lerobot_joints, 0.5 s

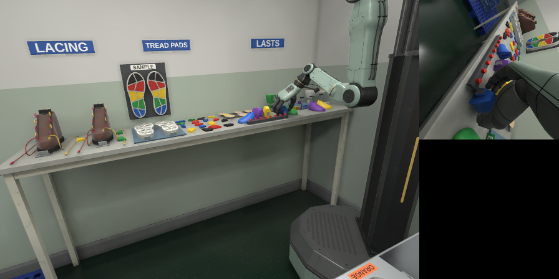R joints 57 -11 124 33 -89 -99, 374 -260 859, 22 -45 -87, 80 60 -11, 63, tips 19 15 148, 30 97 150, 8 97 150, -13 48 79. Torso joints 671. Base. Camera 292 1084 1111, 38 -87 -31, -92 -38 -7
{"j1.pos": 57.3, "j2.pos": -10.8, "j3.pos": 124.4, "j4.pos": 33.5, "j5.pos": -88.8, "j6.pos": -98.7, "grip.pos": 55, "thumb_x.pos": 19.4, "thumb_y.pos": 15.1, "thumb_z.pos": 148.3, "index_x.pos": 30.3, "index_y.pos": 97.0, "index_z.pos": 149.5, "middle_x.pos": 7.9, "middle_y.pos": 97.4, "middle_z.pos": 149.9, "ring_x.pos": -13.3, "ring_y.pos": 48.3, "ring_z.pos": 79.2, "t1.pos": 670.9, "forward.pos": 0.0, "left.pos": 0.0, "turn_left.pos": 0.0}

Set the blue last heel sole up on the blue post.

{"j1.pos": 57.3, "j2.pos": -10.9, "j3.pos": 122.6, "j4.pos": 33.5, "j5.pos": -87.1, "j6.pos": -99.9, "grip.pos": 41, "thumb_x.pos": 19.5, "thumb_y.pos": 22.4, "thumb_z.pos": 148.4, "index_x.pos": 30.3, "index_y.pos": 89.0, "index_z.pos": 149.5, "middle_x.pos": 7.9, "middle_y.pos": 87.9, "middle_z.pos": 149.9, "ring_x.pos": -13.3, "ring_y.pos": 48.8, "ring_z.pos": 78.8, "t1.pos": 670.9, "forward.pos": 0.0, "left.pos": 0.0, "turn_left.pos": 0.0}
